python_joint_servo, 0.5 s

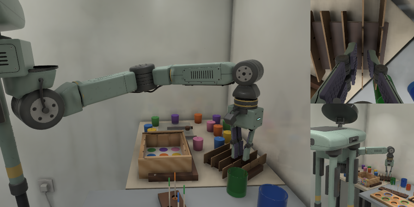R joints -21 96 86 83 85 95 105, 770 -208 59, 0 0 -100, 22 -98 0, 17. Torso joints 618. Base. Camera 301 -653 386, 37 89 -26, 92 -40 -4
arm.servo_j([-0.362, 1.669, 1.503, 1.443, 1.476, 1.650, 1.835])
arm.gripper.move(0.017)
torso.move(0.618)
base.move(0.000, 0.000, 0.000)

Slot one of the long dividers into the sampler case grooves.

arm.servo_j([-0.365, 1.651, 1.523, 1.457, 1.500, 1.625, 1.830])
arm.gripper.move(0.000)
